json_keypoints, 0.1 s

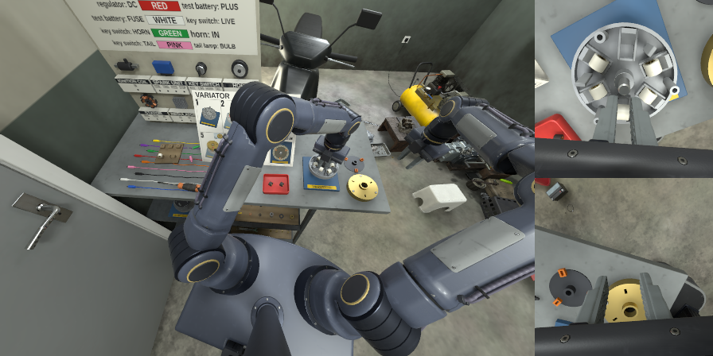R 566 -359 142, 0 1 -100, -82 -58 0, 34. L 497 -74 97, 0 0 -100, -30 -95 0, 13. Base. Head 17 59. Camera 39 18 676, 50 15 -85, 29 -96 0
{"right": {"points": [566.2, -359.5, 262.3, 588.5, -343.1, 142.5, 544.3, -374.5, 142.2]}, "left": {"points": [496.5, -74.2, 216.9, 492.0, -90.1, 96.8, 501.9, -58.3, 96.9]}, "base": [0.0, 0.0, 0.000], "head": [0.293, 1.022]}

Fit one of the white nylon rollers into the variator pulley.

{"right": {"points": [566.3, -359.3, 262.3, 588.6, -343.1, 142.4, 544.3, -374.5, 142.2]}, "left": {"points": [496.8, -74.4, 215.0, 492.6, -88.9, 94.9, 501.8, -59.9, 95.0]}}
